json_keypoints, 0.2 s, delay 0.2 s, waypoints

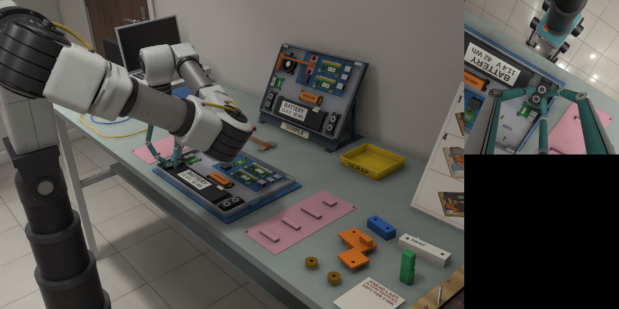R 356 114 24, 0 -1 -100, -12 99 -1, 17, tips 0 -20 200, 7 10 197, -9 10 197. Base. Camera -90 -1066 680, 42 78 -46, 86 -51 -8
{"arm": {"points": [355.8, 115.2, 144.3, 357.8, 95.0, 24.6, 353.4, 132.2, 24.1], "thumb": [0.0, -19.8, 199.5], "index": [6.9, 10.1, 197.4], "middle": [-8.6, 10.3, 197.4]}, "base": [0.0, 0.0, 0.000]}

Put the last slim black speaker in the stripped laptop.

{"arm": {"points": [350.2, 115.3, 140.2, 357.1, 101.8, 20.6, 354.2, 125.4, 20.1], "thumb": [0.0, -8.8, 196.5], "index": [2.9, 1.7, 194.9], "middle": [-5.5, 3.2, 195.4]}, "base": [0.0, 0.1, 0.000]}
